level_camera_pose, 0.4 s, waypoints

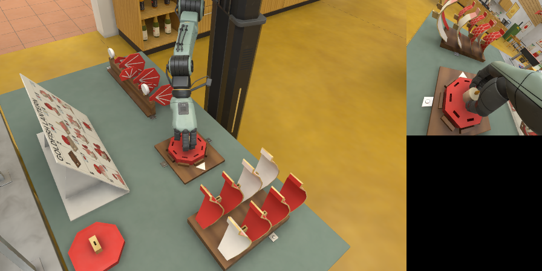R -12 757 676, -1 100 -1, 12 0 -99, 32, tips 19 30 149, 31 81 149, 8 80 150, -13 51 67. Base. Camera 1584, 4 73 68, 100 -6 0
R497689419499600499512500401032t500500500i500500500m500500500r500500500 B500500500

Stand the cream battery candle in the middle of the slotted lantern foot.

R497689419499600499512500401047t500493500i500508501m500509500r500498505
